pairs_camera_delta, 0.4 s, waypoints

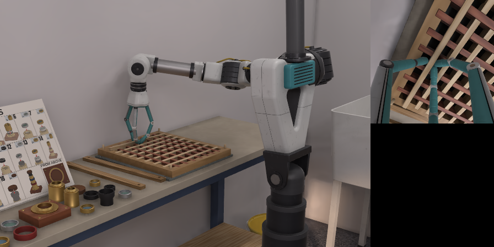R -182 68 2228, -4 95 31, 76 23 -61, 12, tips 0 -16 199, 7 8 197, -6 8 196. Base. Camera 689, 0 -97 -26

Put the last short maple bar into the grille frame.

position x=+1 y=-18 z=-5 rotation rx=+0.6 ry=+0.0 rz=+0.0 grip=+7 thumb thumb_x=+0 thumb_y=+0 thumb_z=+0 index index_x=+5 index_y=+2 index_z=+1 middle middle_x=-7 middle_y=+1 middle_z=+1 | base forward=+0 left=+0 turn_left=+0.0
